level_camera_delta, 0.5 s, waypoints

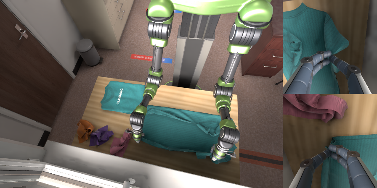R -145 1161 232, 0 100 0, 17 0 98, 0, tips 0 -4 145, 12 5 146, -12 8 147. L 321 1099 113, 0 100 0, -41 0 -91, 0, tips 0 5 145, 12 -5 146, -12 -7 146. Base. Camera 2022, -10 89 44, 99 11 0

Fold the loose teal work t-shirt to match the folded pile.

R507498529500499500501t500530479i500478487m500475487 L514492560501500500500t500471480i500523486m500523487 B500500500
